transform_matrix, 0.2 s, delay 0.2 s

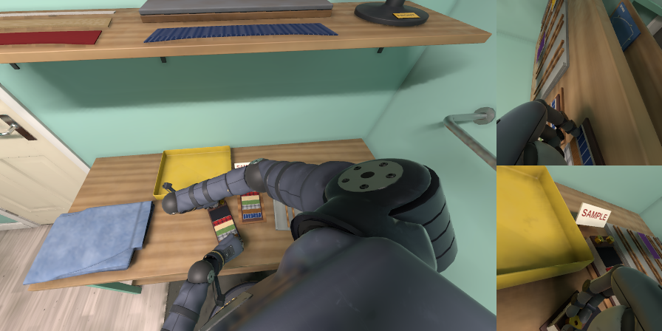R 488 -175 46, -5 -6 -100, 4 -100 6, 9, tips 20 35 124, 24 58 125, 6 60 125, -10 43 56, -22 41 51. L 309 -142 18, 47 -18 -86, 28 96 -5, 43, tips 9 -8 126, 14 -87 128, 7 -45 63, -10 -43 56, -22 -42 51. Base. Head -42 52. Camera 105 -50 796, 46 -41 -79, -67 -74 0
right matrix: 0.998 0.037 -0.047 0.488 0.034 -0.998 -0.059 -0.175 -0.049 0.057 -0.997 0.046; gripper: 0.009; thumb: 0.020 0.035 0.124; index: 0.024 0.058 0.125; middle: 0.006 0.060 0.125; ring: -0.010 0.043 0.056; little: -0.022 0.041 0.051
left matrix: -0.835 0.280 0.474 0.309 0.218 0.959 -0.183 -0.142 -0.506 -0.050 -0.861 0.018; gripper: 0.043; thumb: 0.009 -0.008 0.126; index: 0.014 -0.087 0.128; middle: 0.007 -0.045 0.063; ring: -0.010 -0.043 0.056; little: -0.022 -0.042 0.051
base: 0.000 0.000 0.000
head: -0.735 0.906

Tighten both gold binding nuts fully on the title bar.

right matrix: 0.998 0.023 -0.055 0.488 0.020 -0.998 -0.051 -0.175 -0.056 0.050 -0.997 0.045; gripper: 0.000; thumb: 0.019 0.059 0.114; index: 0.021 0.045 0.120; middle: 0.005 0.046 0.118; little: -0.021 0.041 0.051
left matrix: -0.838 0.274 0.472 0.308 0.221 0.961 -0.167 -0.140 -0.499 -0.035 -0.866 0.012; gripper: 0.028; thumb: 0.015 -0.024 0.126; index: 0.016 -0.070 0.128; middle: 0.006 -0.045 0.063; ring: -0.011 -0.043 0.056
